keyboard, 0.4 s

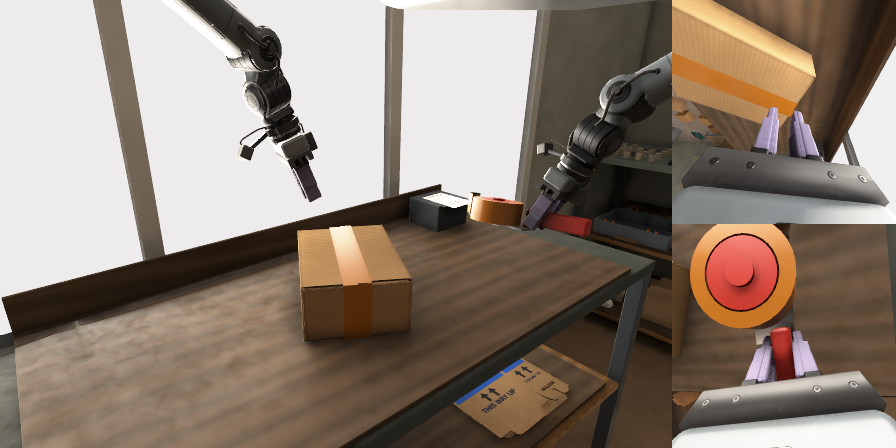R 421 345 905, -38 91 18, 79 22 58, 26. L -57 256 869, 34 94 10, -34 2 94, 20. Base. Camera 1325, -1 35 94, 100 3 0

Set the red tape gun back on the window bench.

R> d35 f28 w52 i9 q8 l7 x26 L> d26 r11 w8 i1 e13 l1
